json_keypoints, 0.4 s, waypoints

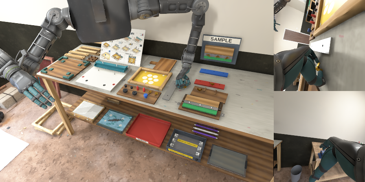R 630 -201 429, 9 51 -86, 84 43 34, 96, tips 15 -12 123, 21 106 124, 4 106 125, -13 107 122. L 169 485 1, 54 21 -82, -38 93 -1, 19, tips 16 -21 106, 17 -66 108, 6 -43 74, -10 -40 66. Base. Camera 1230 104 869, -79 3 -62, 11 99 -9
{"right": {"points": [619.8, -262.1, 531.5, 581.7, -225.9, 409.0, 678.6, -175.9, 448.6], "thumb": [14.9, -12.0, 123.1], "index": [21.1, 105.6, 124.2], "middle": [3.9, 106.3, 125.3], "ring": [-12.6, 106.7, 121.6]}, "left": {"points": [103.9, 459.9, 98.9, 161.3, 502.7, 0.7, 175.9, 466.9, 1.2], "thumb": [16.2, -21.3, 106.0], "index": [17.3, -66.4, 107.6], "middle": [6.4, -43.4, 73.8], "ring": [-9.9, -40.4, 66.1]}, "base": [0.0, 0.0, 0.000]}

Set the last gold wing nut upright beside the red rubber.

{"right": {"points": [619.8, -262.1, 531.5, 581.7, -225.9, 409.0, 678.5, -175.8, 448.6]}, "left": {"points": [103.8, 460.1, 98.5, 162.0, 501.0, 0.3, 175.0, 469.0, 0.7], "thumb": [16.8, -24.5, 106.0], "index": [17.3, -65.0, 106.3], "middle": [6.5, -43.5, 69.7], "ring": [-9.9, -40.4, 61.5]}, "base": [0.0, -0.1, 0.000]}
